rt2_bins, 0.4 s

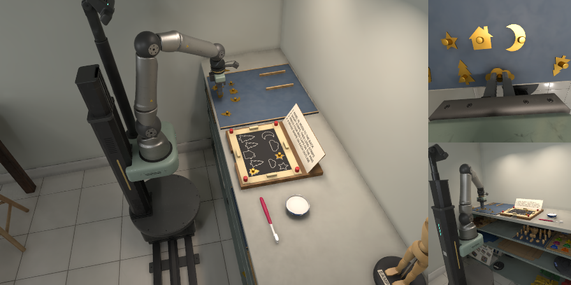R 404 188 45, 0 1 -100, 0 -100 -1, 11. Base. Camera 232 -1123 1010, 6 70 -71, 98 -16 -8

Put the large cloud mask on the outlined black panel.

0 152 66 146 128 128 128 255 128 128 128
